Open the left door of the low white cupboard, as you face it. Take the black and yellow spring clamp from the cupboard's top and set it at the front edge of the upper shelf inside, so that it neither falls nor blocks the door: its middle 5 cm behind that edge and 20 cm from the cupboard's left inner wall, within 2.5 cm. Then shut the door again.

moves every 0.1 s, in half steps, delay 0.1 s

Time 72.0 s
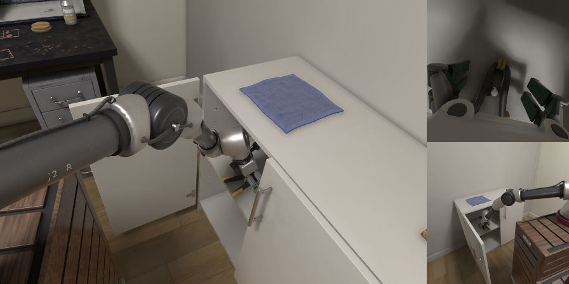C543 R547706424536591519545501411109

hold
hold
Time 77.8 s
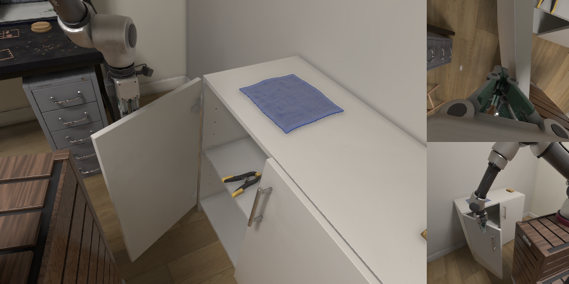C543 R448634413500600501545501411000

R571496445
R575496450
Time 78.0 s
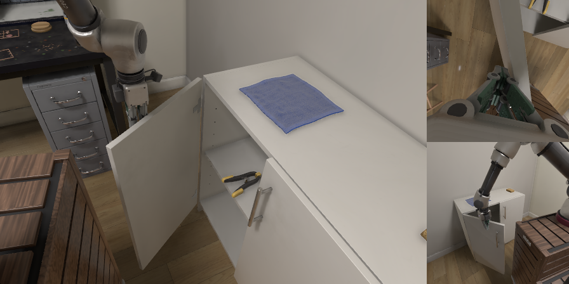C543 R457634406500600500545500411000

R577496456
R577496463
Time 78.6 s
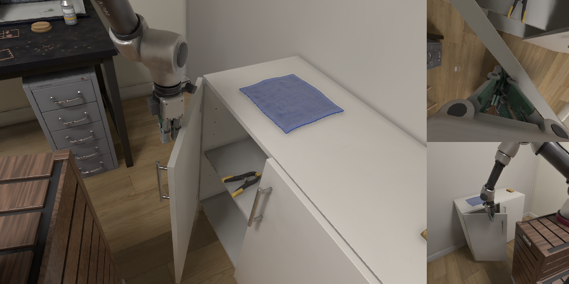C543 R479633397500600500545500411000

R567498492
R564496494
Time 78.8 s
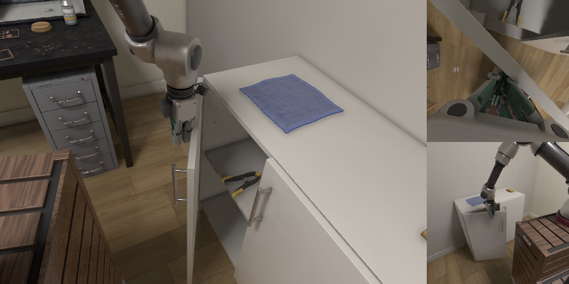C543 R487634395500600500545500411000

R562496498
R557496501
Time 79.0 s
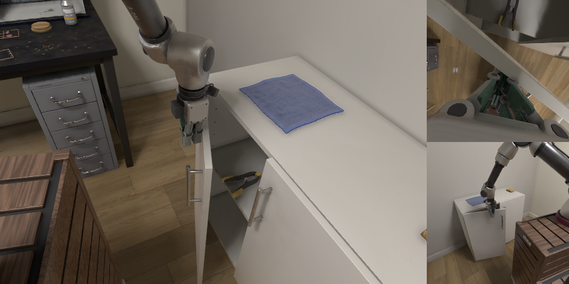C543 R493634395500600500545500411000

R552498505500498500500
R549496504
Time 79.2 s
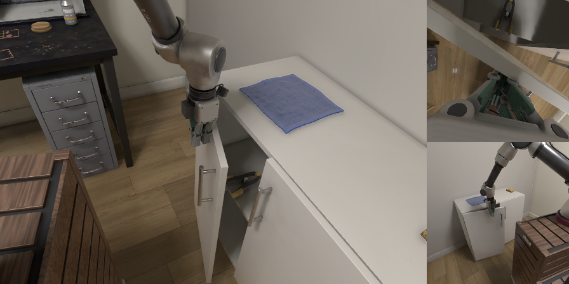C543 R500634396500600500546500411000

R546496507
R543496509
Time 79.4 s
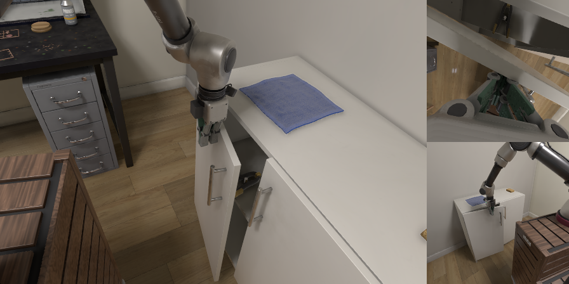C543 R504634396500600500546500411000

R541498510
R541496510
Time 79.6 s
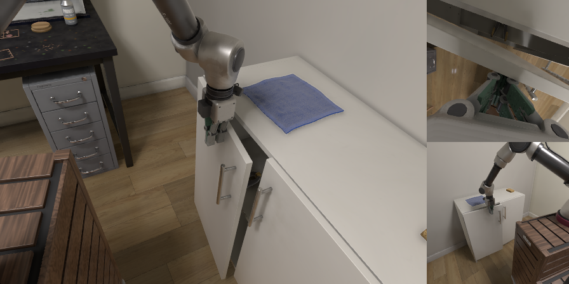C543 R509633397500600500546500411000

R537498511
R527496508
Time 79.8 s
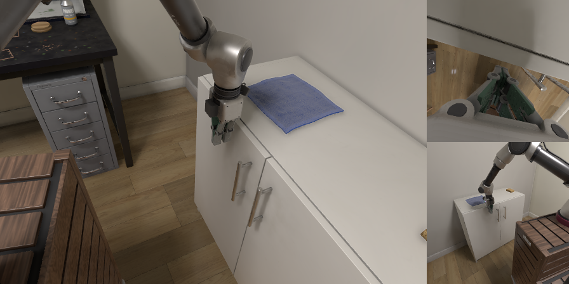C543 R513634398500600500546500411000

R518496505
R507496503
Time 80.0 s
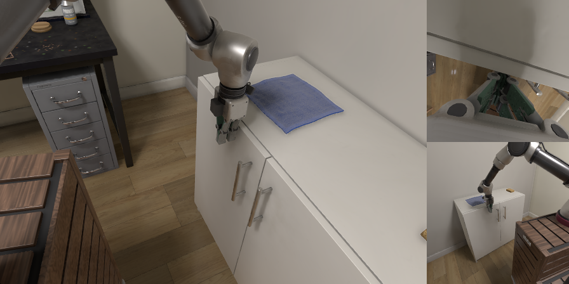C543 R516634399500600500546500411000

hold
hold
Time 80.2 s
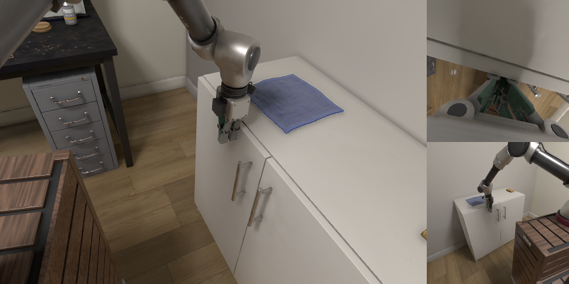C543 R517634400500600500546500411000

hold
R494490495
R486480490500500500540
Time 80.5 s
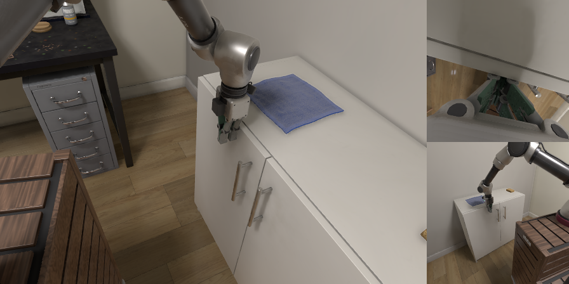C543 R516634400500600500546500411000

R471464483500500500540
R457450477500500500540
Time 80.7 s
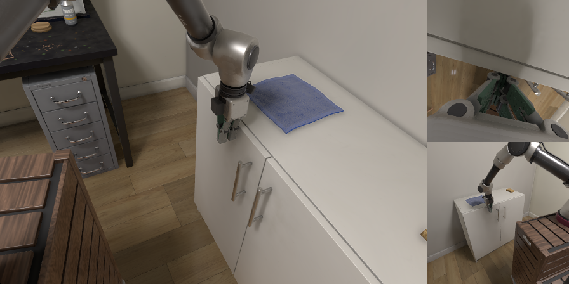C543 R515632399500600500546500411000

R442432470500500500540
R436424464500500500540
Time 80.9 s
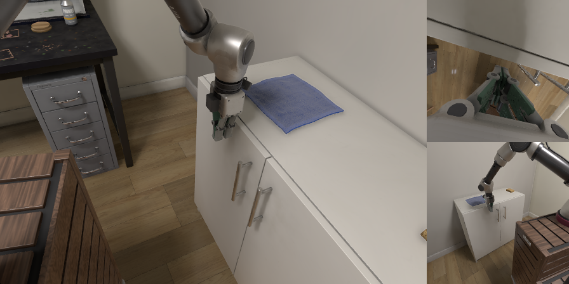C543 R511628397500600500546500411006

R438428468500500500540
R449440472500500500540
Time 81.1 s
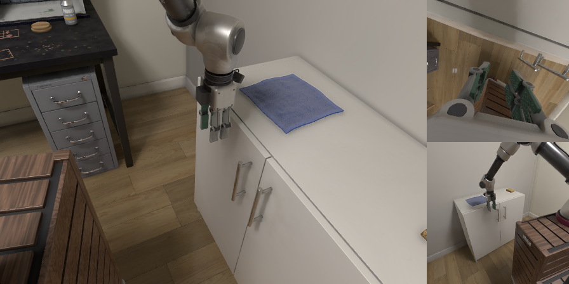C543 R505620394500600500546500411046

R463458479498500501540
R478472486498500501530
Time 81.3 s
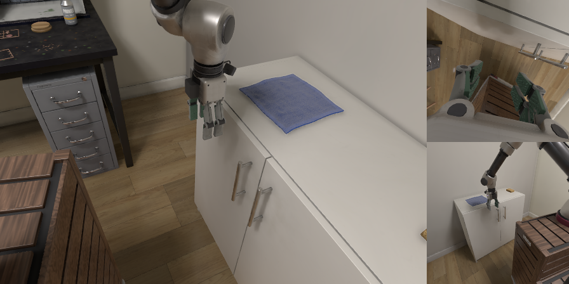C543 R498613390501600501546500411095

R490486492
hold
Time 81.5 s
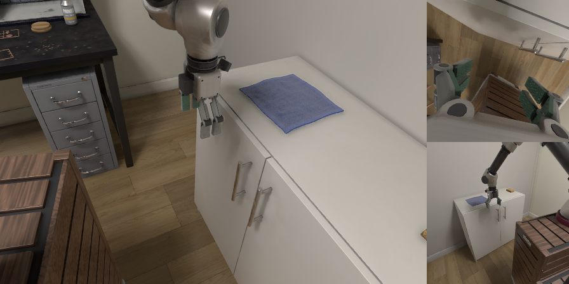C543 R497612389500600500546500411108

hold
hold
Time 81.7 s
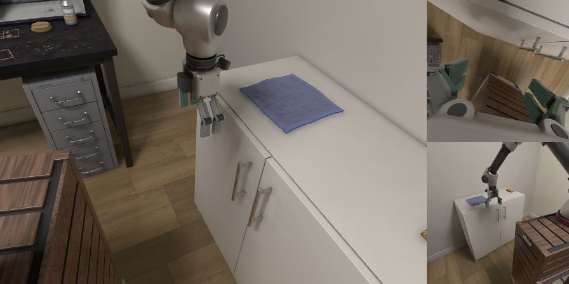C543 R497611389500600500546500411112

hold
hold
